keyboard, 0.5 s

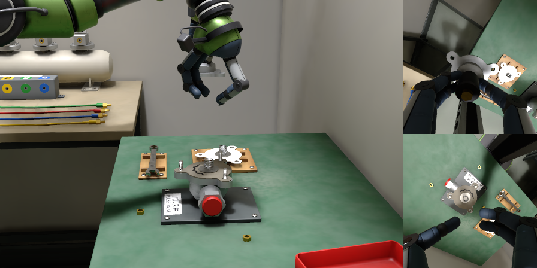R 15 247 927, -10 99 9, -74 -14 66, 29, tips 0 -24 129, 12 23 130, -12 23 131. L 7 244 1348, 0 100 1, 47 0 -88, 26, tips 0 21 144, 12 -22 146, -12 -22 146. Base. Camera 457, 0 32 95, 100 0 0

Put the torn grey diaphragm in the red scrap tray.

R> f49 L> f49 x15
